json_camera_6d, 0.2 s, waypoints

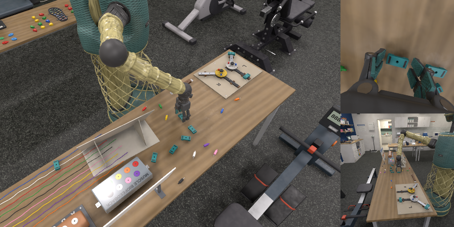R 77 9 1506, -1 61 79, 54 67 -51, 67. Base. Camera 1232, 0 -61 -79
{"arm": {"position": [0.077, 0.009, 1.506], "rotation": [0.842, -0.424, 0.333, 0.539, 0.670, -0.510], "gripper": 0.067}, "base": [0.000, 0.000, 0.000]}

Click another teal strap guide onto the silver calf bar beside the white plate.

{"arm": {"position": [0.077, 0.017, 1.517], "rotation": [0.842, -0.425, 0.331, 0.539, 0.668, -0.513], "gripper": 0.067}, "base": [0.000, 0.000, 0.000]}
